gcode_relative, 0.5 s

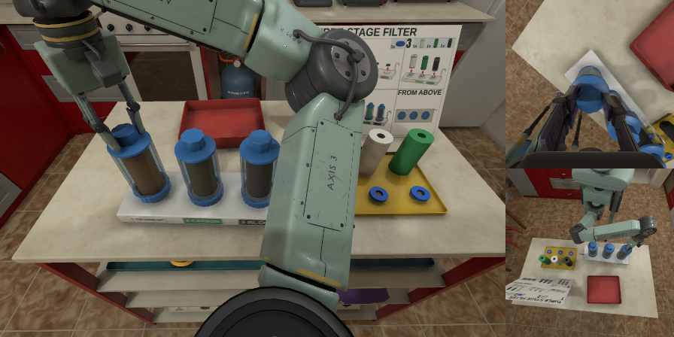R 498 309 215, 0 0 -100, 86 -51 0, 40. Base. Head 13 48. Camera 233 17 472, 65 15 -74, 22 -98 0

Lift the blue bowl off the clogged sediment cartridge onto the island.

G91 G1 X-0.1 Y-0.2 Z2.6 A0.0 B0.0 C9.0 S30.4
